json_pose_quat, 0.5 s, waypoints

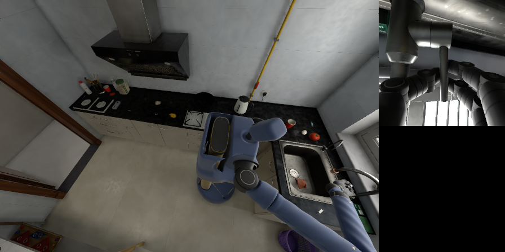R 976 4 937, 84 34 -42, -37 93 -1, 0, tips 0 -8 176, 15 13 179, -15 9 178. Base. Camera -182 -510 2133, -18 56 -81, 97 25 -4
{"arm": {"position": [0.976, 0.004, 0.937], "rotation": [0.527, -0.163, 0.828, 0.099], "gripper": 0.000, "thumb": [0.000, -0.008, 0.176], "index": [0.015, 0.013, 0.179], "middle": [-0.015, 0.009, 0.178]}, "base": [0.000, 0.000, 0.000]}

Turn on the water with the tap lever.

{"arm": {"position": [0.975, 0.003, 0.937], "thumb": [0.000, 0.008, 0.167], "index": [0.015, -0.005, 0.171], "middle": [-0.015, -0.004, 0.171]}}
